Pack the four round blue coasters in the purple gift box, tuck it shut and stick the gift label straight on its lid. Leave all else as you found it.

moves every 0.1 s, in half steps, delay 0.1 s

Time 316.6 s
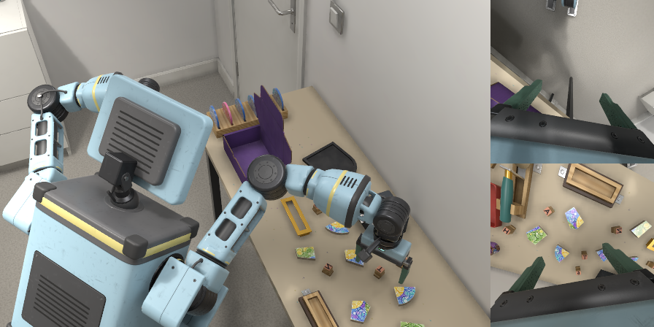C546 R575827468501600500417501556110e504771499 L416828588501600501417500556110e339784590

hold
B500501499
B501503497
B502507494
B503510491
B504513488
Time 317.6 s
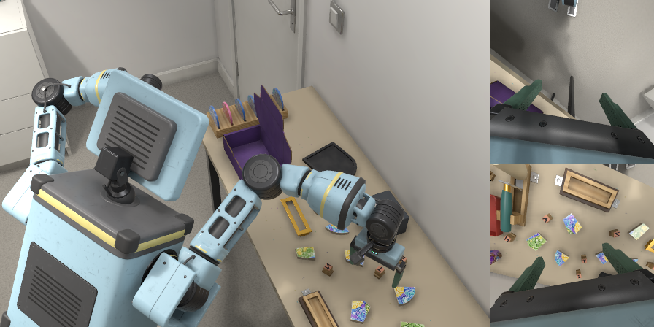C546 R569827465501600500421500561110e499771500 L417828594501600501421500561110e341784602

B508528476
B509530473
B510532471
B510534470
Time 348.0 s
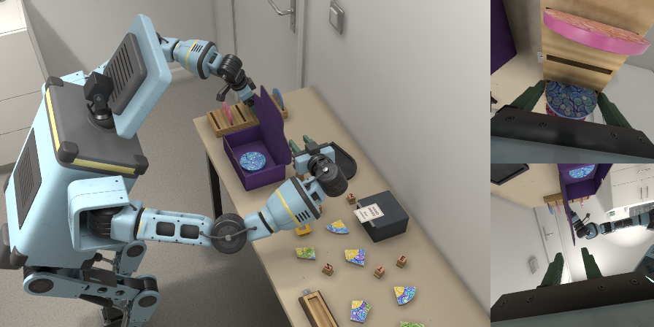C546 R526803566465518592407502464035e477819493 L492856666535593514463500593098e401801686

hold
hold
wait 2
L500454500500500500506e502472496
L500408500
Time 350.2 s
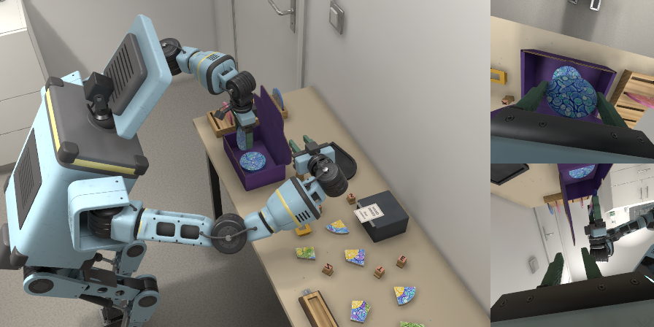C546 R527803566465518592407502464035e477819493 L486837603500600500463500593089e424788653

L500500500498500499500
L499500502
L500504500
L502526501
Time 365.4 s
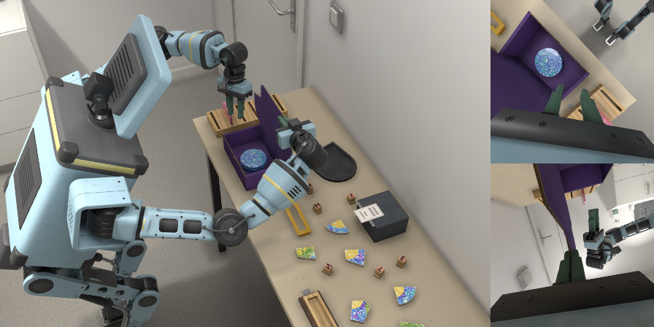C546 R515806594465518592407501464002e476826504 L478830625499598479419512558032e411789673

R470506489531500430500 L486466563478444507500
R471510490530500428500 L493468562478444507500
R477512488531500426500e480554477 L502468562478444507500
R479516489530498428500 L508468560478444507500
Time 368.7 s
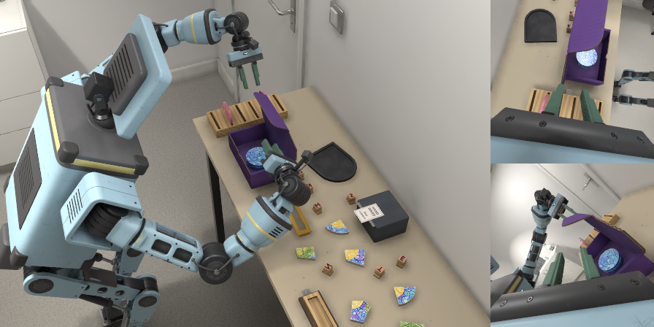C546 R506817577468509594574565519032e465851493 L492818649522586455407505465032e405789680

R518496478469482455500
R521496481469482455500
R524496483469480455500
R527498487470480453500
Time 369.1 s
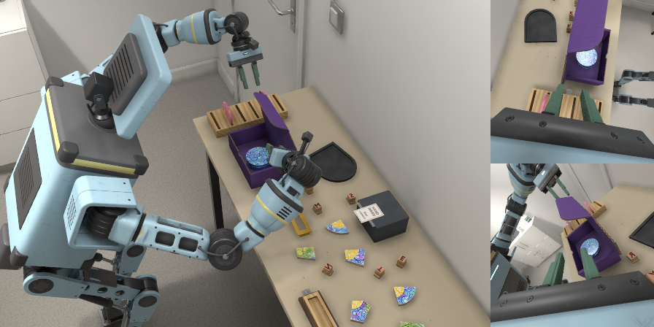C546 R510817572464545581591538519032e475830494 L492818649522586455407505465032e405789680

R529498492470482453500e518424514
R529498501469482455500e514418512
R531498505469482455500e508422515
R532500512471482456500e503436529
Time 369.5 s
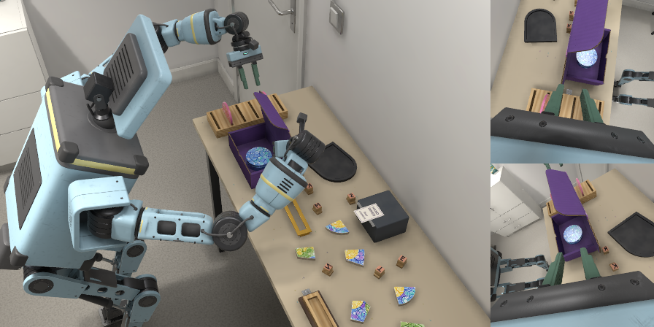C546 R516816571474573563596512527032e478814498 L492818649522586455407505465032e405790680

R529502517475484461500
R516502513485490477500
hold
hold
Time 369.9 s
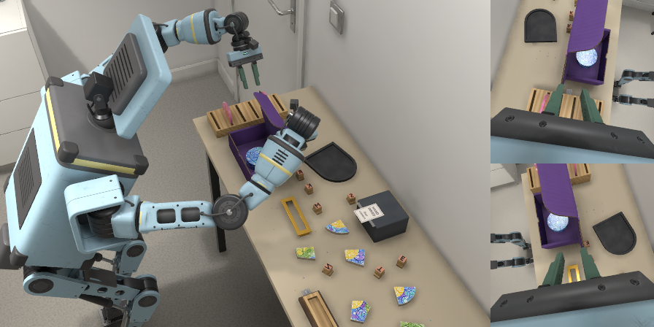C546 R521817573486586549593495535032e478807502 L492818649522586454407505465032e405789680

R500500500500500500500
hold
hold
Re502486492
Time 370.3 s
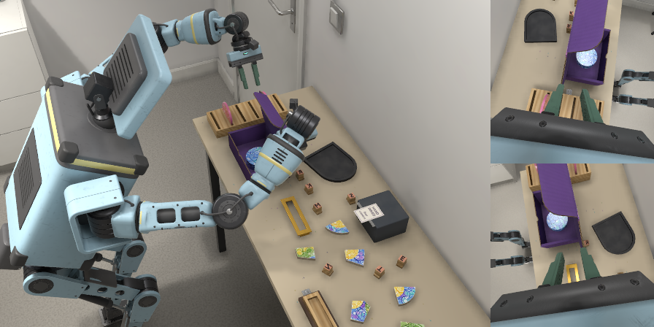C546 R521817573486586548593495536032e478807503 L492818649522586454407505465032e405789680

Re500478482
Re499474479
Re498474481
R500500500e497470480
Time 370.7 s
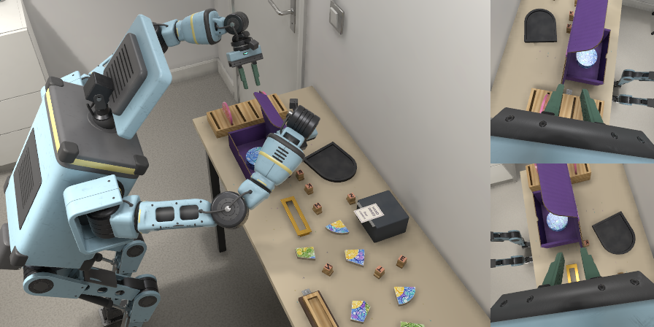C546 R521817573487586548593495535032e478803500 L492818649522586454407505465032e405790680

Re497466483
R500500500e497466485
Re496470487 Le500502500
R500500500e496470491
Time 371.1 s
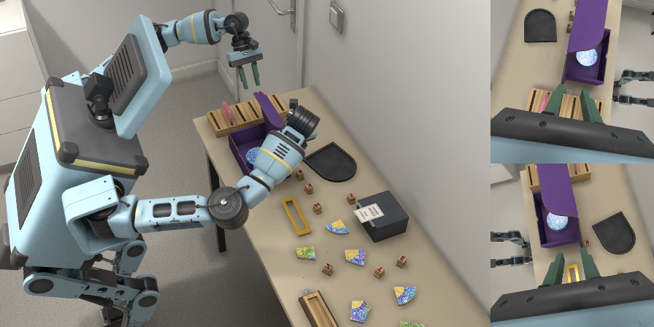C546 R521817573487586548593495535032e477797496 L492819649522586454407505465032e405790680

Re495468493
Re493468492
hold
hold
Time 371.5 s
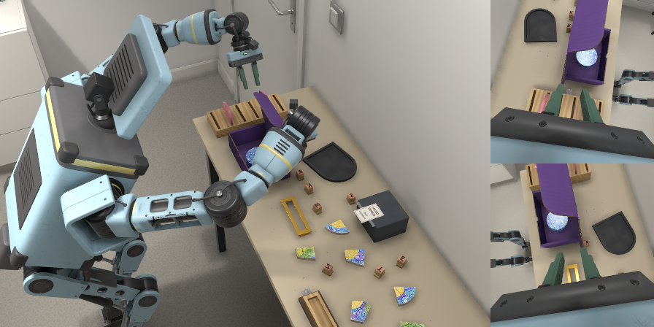C546 R521817574487586548593495535032e476790494 L492819649522586455407505465032e405790680

R501502498
hold
hold
R510498503498500504500 L509498509499500502500
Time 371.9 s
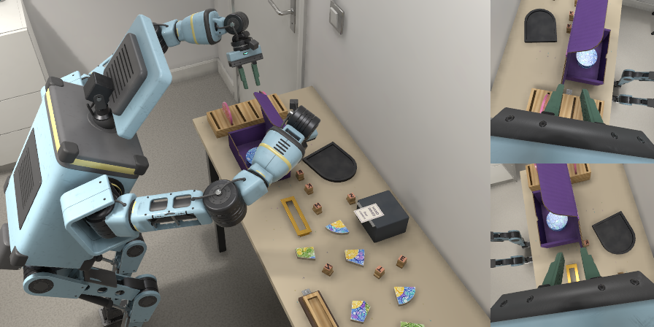C546 R521817573487586549593494535032e476789494 L492818649522586455407505465032e405790680

R521496506497500505500 L516496517498500504500
R527504514497500505500 L524504519499498506500
R525514517497500505500 L527516514
R511526519 L521528497499500502500
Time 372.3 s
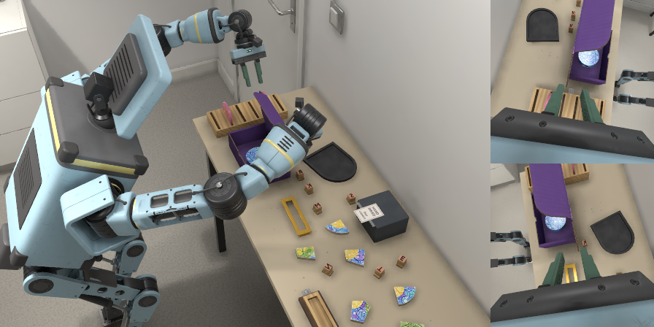C546 R525817575484587548594498535032e476789501 L495818651520587454407502464032e409789676

R498536521 L513536487
R492538521 L509536482500500500500
R493534519500500500490 L507534481500500500490
R494524512 L505524485
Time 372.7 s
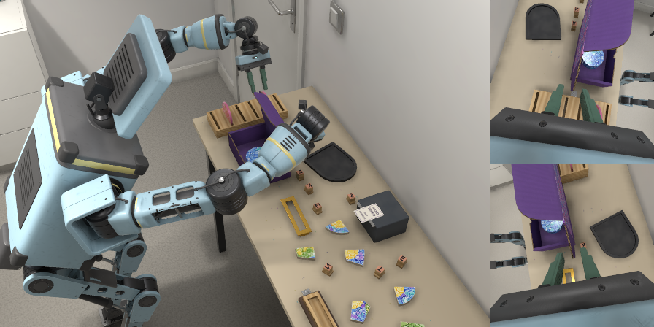C546 R526823579483587547594499535032e476792506 L498825649519587454407501464032e412793673

R496514507 L502514492
R498506504 L501506498
hold
hold
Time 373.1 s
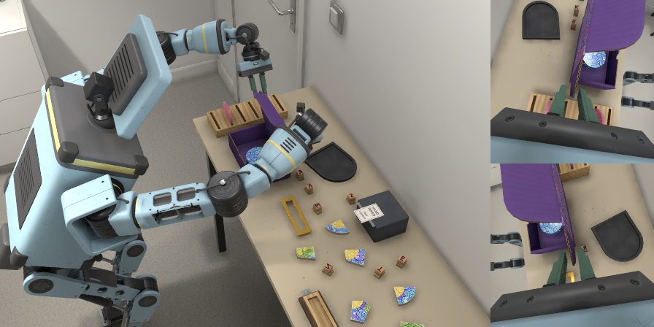C546 R525827581483587547594500535022e477794506 L499829647519586453407501464022e413795673

R501500498500500500478 L500500500500500500478
hold
hold
hold
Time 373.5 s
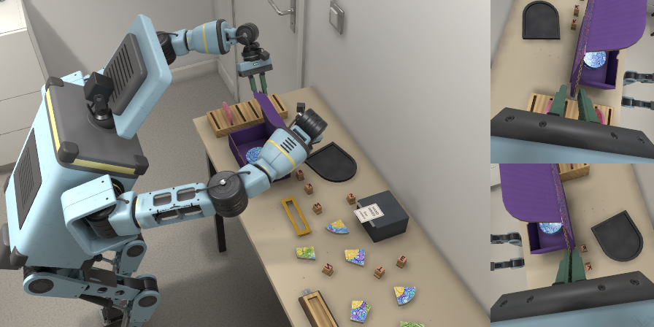C546 R525827581483587547594500535002e477794506 L499829647519586453407501464021e413795673

hold
hold
hold
hold
R492500498501520498506e502492461 L493500496502480501506
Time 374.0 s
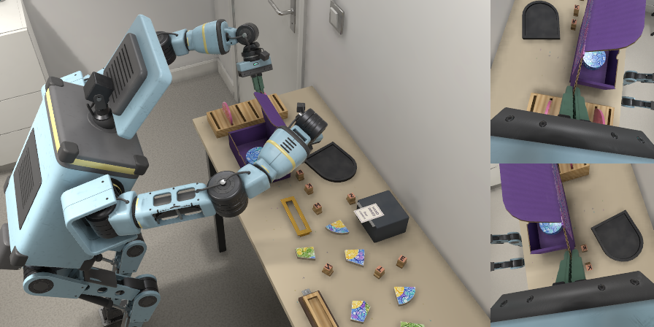C546 R525827581483587547594500535002e477794506 L499829647519586453407501464002e413795673

R484500496501540498500e500488428 L486500493500458500500
R478502495501548498500e496486424 L479500487499450502500
R479502498500548500500 L480502486499452502500
R480502499500548500500 L485502486499452502506e463480524
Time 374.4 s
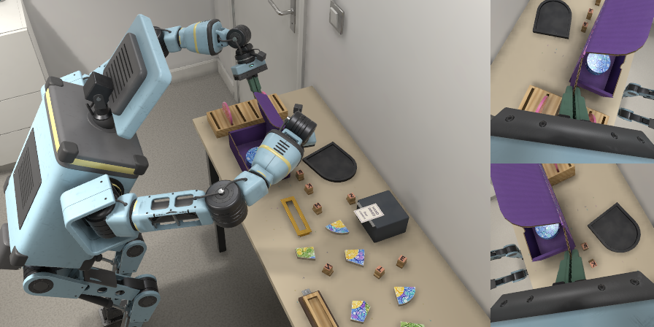C546 R522827580497586550600499508002e476791492 L496829646532586461420502440002e403793683

R479502501500548500500 L486502484498452504500e470470514
R480502503500548500500 L487502482498450504500e478474509
R481502506500548500500 L488504483499450502500e482474504
R482502509501548498500 L491504482499452502500
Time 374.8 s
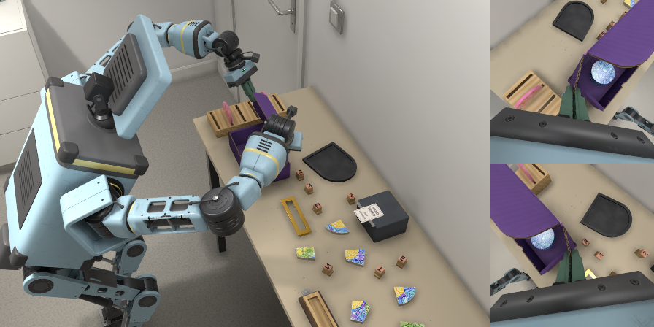C546 R518827580513586549597499477002e474788486 L494829643543586473443502418002e398788685

R482502509501548498500 L491504482498452504500
R483500512500548500506 L494504481496450503500
R485500512500548500500 L496504482496450503500
R486500515500548500500 L498506481498450504500
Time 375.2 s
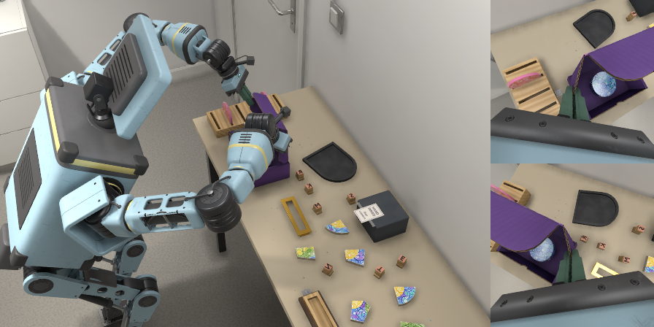C546 R514827582530585543583499444002e472782486 L492829639551585489476502403002e397782684

R486502515501548498500 L498506481499450502500
R484504514505546491500 L495510479498452495500
R479506514507544486500 L491514482502456487500e514476476
R476510512512540481500 L488518480503458481500
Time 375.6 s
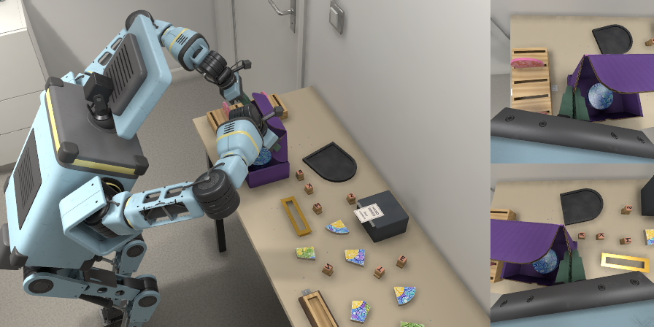C546 R511828584545584531558499418002e471776492 L491829635555583508512502401002e400777678

R475514510514536478500e494482535 L485522481505460478500
R472524502516526472500e497492523 L480530483506470471500
R471530496518514464500e503506515 L473538486508482466500
R471538492516502459500e510522512 L471546492515494463500
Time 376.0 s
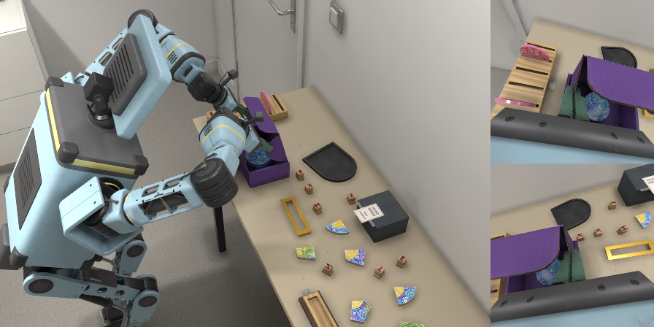C546 R504832585568568525533501406002e470773498 L487833630568567528538499408002e404774673

R474544489515496458500e514534516 L471552494519502463506
R479550489513492457500e517546524 L474556498522504462500
R484548492512492459506e518552531 L479554498520504465500
R491532495506496474500 L487536500513502479500
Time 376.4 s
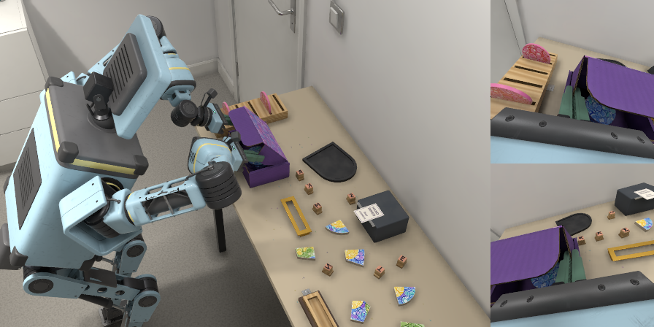C546 R498841583585540533536500407003e474782502 L482842628586539533536500407003e410783672

L495516502505500494500
hold
hold
hold
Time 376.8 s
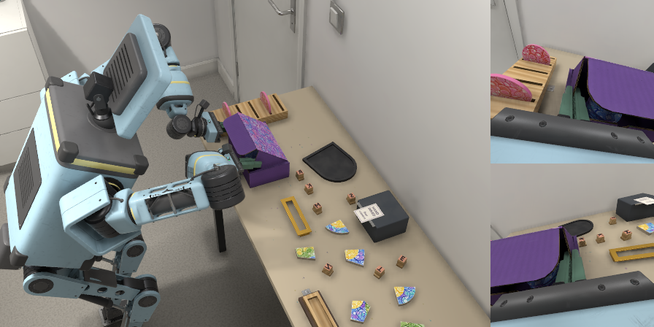C546 R498843582588532535537499407002e474784503 L480845628589531533535501406002e412785671

hold
L499504502499500502513
hold
hold
hold
